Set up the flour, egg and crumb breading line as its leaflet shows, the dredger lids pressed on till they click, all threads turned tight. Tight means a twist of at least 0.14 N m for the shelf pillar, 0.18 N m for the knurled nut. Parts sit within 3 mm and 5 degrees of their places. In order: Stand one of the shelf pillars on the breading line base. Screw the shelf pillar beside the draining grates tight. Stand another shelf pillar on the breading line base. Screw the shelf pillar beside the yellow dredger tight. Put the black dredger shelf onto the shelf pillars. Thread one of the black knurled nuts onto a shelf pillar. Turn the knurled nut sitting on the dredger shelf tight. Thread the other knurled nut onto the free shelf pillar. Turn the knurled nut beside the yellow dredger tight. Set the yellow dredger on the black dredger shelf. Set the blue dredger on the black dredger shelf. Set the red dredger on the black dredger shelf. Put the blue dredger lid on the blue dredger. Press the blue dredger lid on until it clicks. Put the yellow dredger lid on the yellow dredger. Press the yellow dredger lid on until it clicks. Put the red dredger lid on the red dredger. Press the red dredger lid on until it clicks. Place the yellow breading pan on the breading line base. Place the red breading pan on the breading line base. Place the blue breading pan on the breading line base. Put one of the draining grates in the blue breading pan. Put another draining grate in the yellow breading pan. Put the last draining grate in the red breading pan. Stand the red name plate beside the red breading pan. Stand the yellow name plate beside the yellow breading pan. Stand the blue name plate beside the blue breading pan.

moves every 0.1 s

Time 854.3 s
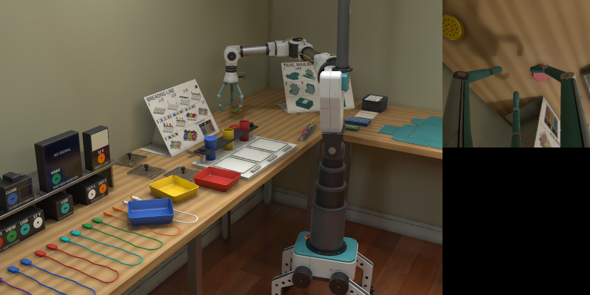C520 R512710969500600499491499400074t500457699i537522700m463522700e601630978

R515511580
R515512580
R516512578
R515511574
R513509567
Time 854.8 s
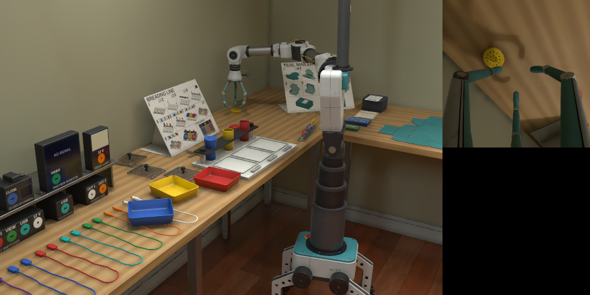C520 R518715999500600499491499400074t500457699i537522700m463522700e604633980

R511507552
R508504537
R505502520
R502499508
hold
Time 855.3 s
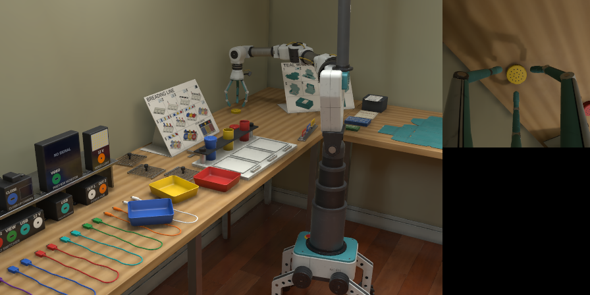C520 R520718999500600499491499400074t500457699i537522700m463522700e601636979

hold
hold
hold
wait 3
R500509497
R499520495
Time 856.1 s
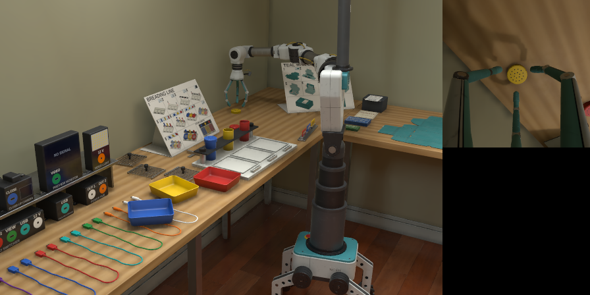C520 R520718999500600500491500400074t500457699i537522700m463522700e601636979

R499527495
R499525496
R500515498
hold
hold
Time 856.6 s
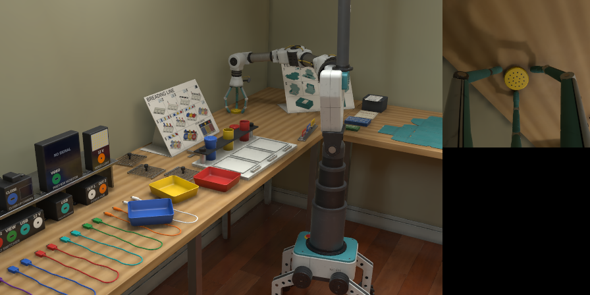C520 R520727999500600500491500400074t500457699i537522700m463522700e600640978

R501499498t500503500i498498500m503499500
Rt500508500i493496500m507496500
Rt500501500i498499500m502499500
Rt500509498i487493497m512493497
Rt500502500i498499500m502498500
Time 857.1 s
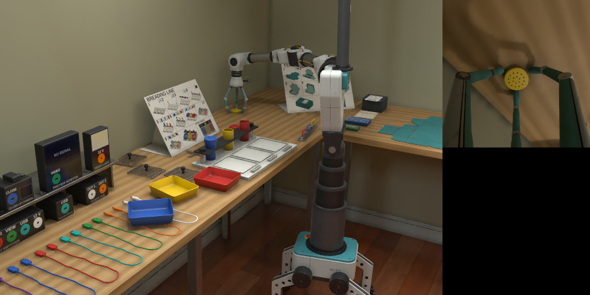C520 R520728999500600500491500400064t500461699i533519700m467519700e600640978

Rt500504500i496498500m504498500
Rt500506500i492495499m508495499
Rt500519496i475485493m525485493
Rt500530491i462478485m538478485
Rt500527492i466480487m534481487
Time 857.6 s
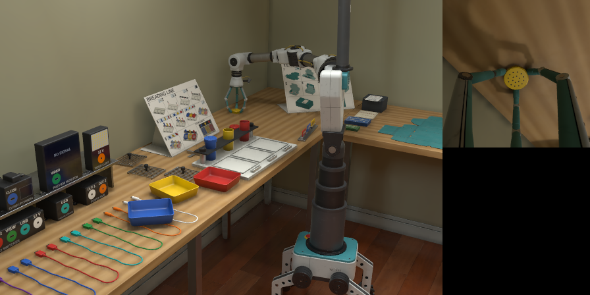C520 R520728999500600500491500400051t500468698i527517699m473516699e600640978

Rt500522494i471483490m528484490
Rt500518496i475484492m525485492
Rt500516497i478485493m522487493
Rt500514497i479486494m521488494
Rt500514497i481487494m519488494
R501490498t500513498i482488495m518489495
R501477498m518490495
